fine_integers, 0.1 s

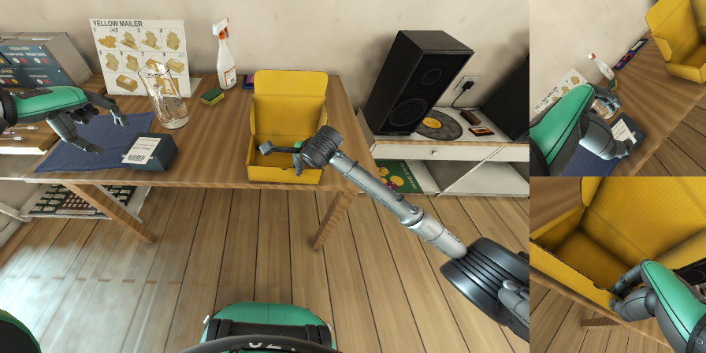R 519 -73 812, 0 0 -100, 100 -3 0, 0, tips 15 39 124, 24 52 125, 6 52 125, -10 40 63, -21 39 56. L 452 350 993, 24 -9 -97, -91 33 -26, 57, tips 15 -11 124, 24 -83 125, 6 -83 125, -10 -41 66, -21 -39 60. Base. Head 3 43. Camera 148 4 1260, 61 4 -79, 5 -100 -1
51915,-7323,81227,22488,21888,-41,0,1505,3918,12395,2389,5175,12538,604,5186,12487,-972,4010,6259,-2076,3930,5612,45158,34986,99313,-17084,24396,-3220,5736,1499,-1066,12401,2382,-8343,12528,622,-8263,12496,-978,-4069,6561,-2149,-3934,5965,0,0,0,503,7572

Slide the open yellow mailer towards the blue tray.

52329,-7335,81260,22479,21879,-8,0,1824,6129,11456,2121,4179,12119,527,4230,12011,-977,4014,6040,-2030,3929,5417,45186,34991,99290,-17086,24401,-3220,5715,1516,-1101,12407,2381,-8359,12529,624,-8186,12538,-979,-4067,6565,-2114,-3938,5934,8,7,-2,502,7571
